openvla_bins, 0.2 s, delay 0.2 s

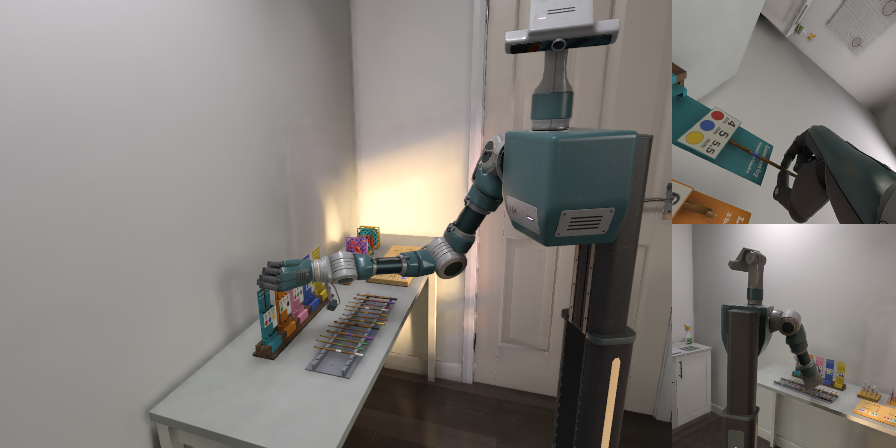R -200 141 1091, -93 -5 36, -36 17 -92, 0, tips 17 36 106, 19 53 108, 7 44 70, -10 40 62, -21 39 56. Base. Camera 625, -5 -96 -26

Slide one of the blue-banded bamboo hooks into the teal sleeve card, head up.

128 129 129 128 128 128 2 128 128 128 128 128 128 128 128 128 128 128 128 128 128 128 128 128 128
